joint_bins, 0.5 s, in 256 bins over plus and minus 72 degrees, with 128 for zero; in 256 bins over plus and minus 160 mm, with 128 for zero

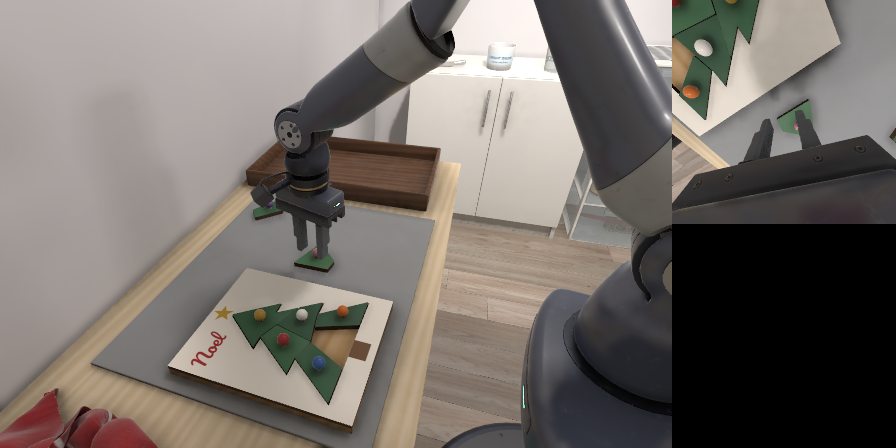R joints 6 46 83 0 51 -85, 543 -51 70, 0 0 -100, 98 -19 0, 34. Torso joints 474. Base. Camera 259 456 511, 35 -75 -56, -91 -41 -2

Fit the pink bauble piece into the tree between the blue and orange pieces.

134 133 122 129 129 120 80 128 128 128 128
